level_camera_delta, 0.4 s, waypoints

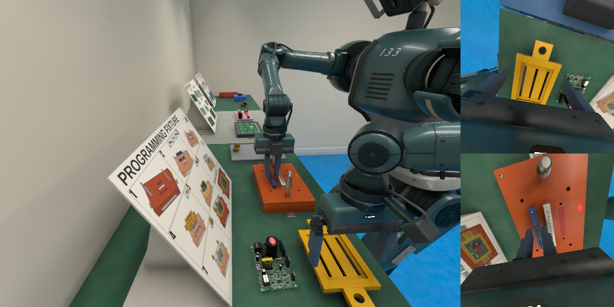R 123 335 603, -1 100 -1, 100 1 3, 18. L 200 328 281, 0 100 0, -100 0 -6, 110. Base. Camera 400, -1 41 91, 100 2 0

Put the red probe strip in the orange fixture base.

R482456552501500500506 L500500500
